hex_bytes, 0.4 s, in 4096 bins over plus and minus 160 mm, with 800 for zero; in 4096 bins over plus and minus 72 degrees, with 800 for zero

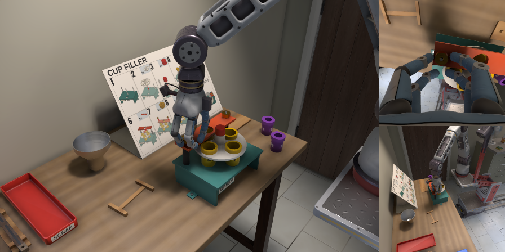R 2 495 695, 0 100 0, 51 0 86, 31, tips 18 -23 147, 18 24 147, -18 14 144, -18 -13 144. Base. Camera 657, 0 55 84, 100 1 0

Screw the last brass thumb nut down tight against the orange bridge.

84F8B08058028072ADBFB80081280A8007EB7F480082280B8007DF80B800800800
